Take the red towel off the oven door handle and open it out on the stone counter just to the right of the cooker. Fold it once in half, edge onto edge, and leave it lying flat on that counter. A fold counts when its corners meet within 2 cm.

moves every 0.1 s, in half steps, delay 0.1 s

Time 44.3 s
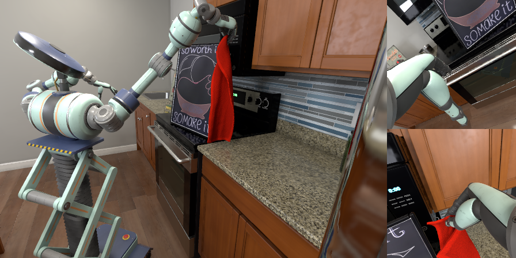C518 R538475523518567572598483491000t514539625i521549625m506549626r488547622e456508507 L356568596515598509417517447096t515512623i521394624m504394625r487393622e249552578

hold
hold
hold
hold
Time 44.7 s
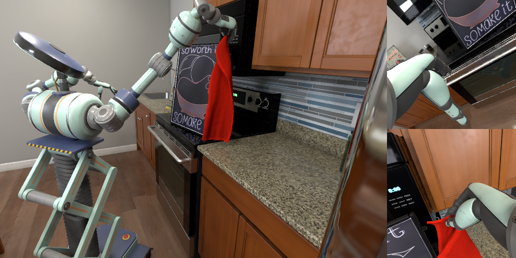C518 R538475523518567572598483491000t514539625i521549625m506549626r488547622e456508507 L356568596515598509417517447096t515512623i521394624m504394625r487393622e249552578

hold
hold
hold
hold
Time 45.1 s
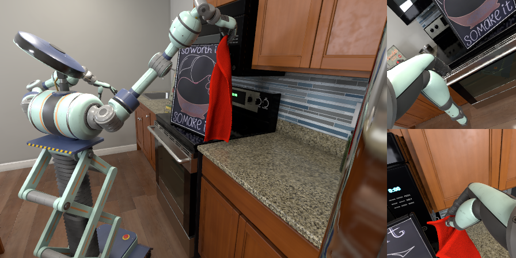C518 R538475523518567572598483491000t514539625i521549625m506549626r488547622e456508507 L356568596515598509417517447096t515512623i521394624m504394625r487393622e249552578

hold
hold
hold
hold
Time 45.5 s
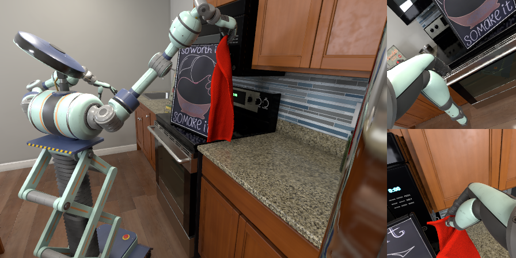C518 R538475523518567572598483491000t514539625i521549625m506549626r488547622e456508507 L356568596515598509417517447096t515512623i521394624m504394625r487393622e249552578

hold
hold
hold
hold
